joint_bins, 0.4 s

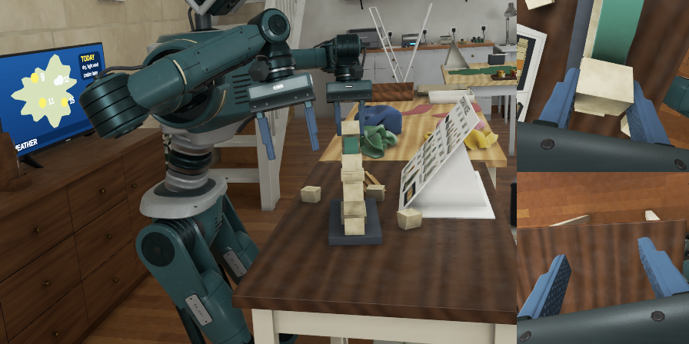R joints 118 89 -93 138 -87 107 -50, 304 -366 290, 19 -19 -96, -98 -14 -17, 66. L joints 85 50 -77 129 94 -84 -3, 347 111 221, 3 -26 -96, -99 -14 0, 43. Torso joints 415. Base. Camera 522 -1350 522, -27 93 -26, 96 26 -7

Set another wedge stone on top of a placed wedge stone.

128 128 128 128 128 128 128 154 123 127 125 128 121 131 128 82 128 128 128 128
